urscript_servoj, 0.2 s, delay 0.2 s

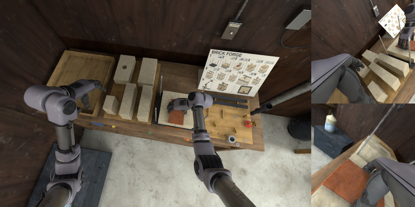R joints 18 -3 72 34 -84 -81, 491 -141 93, 0 1 -100, 17 99 1, 95, tips 16 -7 124, 26 103 125, 5 102 125, -16 102 122, -38 95 107. L joints 12 18 128 32 -101 -6, 470 277 365, 0 0 -100, -90 43 0, 90, tips 15 6 124, 25 -100 126, 5 -99 125, -15 -99 122, -39 -97 106. Torso joints 786. Base. Head 0 68. Camera 216 0 934, 37 0 -93, 0 -100 0
servoj([0.3208, -0.0524, 1.2600, 0.5947, -1.4659, -1.4199]) # right
rq_move(4) # right
set_thumb([0.016, -0.007, 0.124]) # right
set_index([0.026, 0.103, 0.125]) # right
set_middle([0.005, 0.102, 0.125]) # right
set_ring([-0.016, 0.102, 0.122]) # right
set_little([-0.038, 0.095, 0.107]) # right
servoj([0.2051, 0.3101, 2.2395, 0.5581, -1.7583, -0.1050]) # left
rq_move(15) # left
set_thumb([0.015, 0.006, 0.124]) # left
set_index([0.025, -0.100, 0.126]) # left
set_middle([0.005, -0.099, 0.125]) # left
set_ring([-0.015, -0.099, 0.122]) # left
set_little([-0.039, -0.097, 0.106]) # left
set_torso([0.786])
set_base([0.000, 0.000, 0.0000])
set_head([-0.0013, 1.1950])

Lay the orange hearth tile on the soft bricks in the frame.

servoj([0.3134, -0.0556, 1.3076, 0.5864, -1.5006, -1.3950]) # right
rq_move(1) # right
set_thumb([0.015, -0.012, 0.123]) # right
set_index([0.026, 0.106, 0.124]) # right
set_middle([0.005, 0.107, 0.125]) # right
set_ring([-0.016, 0.106, 0.122]) # right
set_little([-0.039, 0.099, 0.104]) # right
servoj([0.2152, 0.1703, 1.9288, 0.2813, -1.4929, -0.1135]) # left
rq_move(0) # left
set_thumb([0.015, 0.022, 0.118]) # left
set_index([0.027, -0.114, 0.120]) # left
set_middle([0.005, -0.114, 0.121]) # left
set_ring([-0.017, -0.114, 0.118]) # left
set_little([-0.041, -0.110, 0.098]) # left
